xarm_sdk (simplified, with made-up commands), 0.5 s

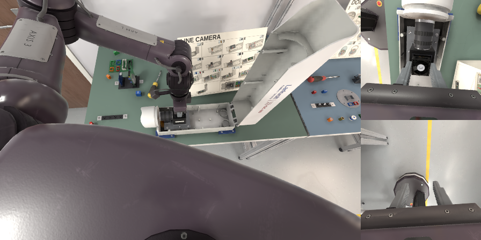R 109 -541 1053, -1 0 -100, -87 -50 0, 50. L 405 132 991, -1 0 -100, 91 42 0, 37. Base. Head 20 66. Camera 109 18 1596, 38 14 -91, 34 -94 0
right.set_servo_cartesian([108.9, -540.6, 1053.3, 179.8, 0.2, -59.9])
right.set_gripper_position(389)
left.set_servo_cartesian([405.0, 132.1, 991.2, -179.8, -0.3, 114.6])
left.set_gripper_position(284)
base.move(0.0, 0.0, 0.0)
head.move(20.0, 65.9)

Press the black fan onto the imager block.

right.set_servo_cartesian([108.7, -540.4, 1053.5, 179.8, 0.1, -59.9])
left.set_servo_cartesian([405.2, 132.3, 981.1, -179.8, -0.3, 114.6])
left.set_gripper_position(214)
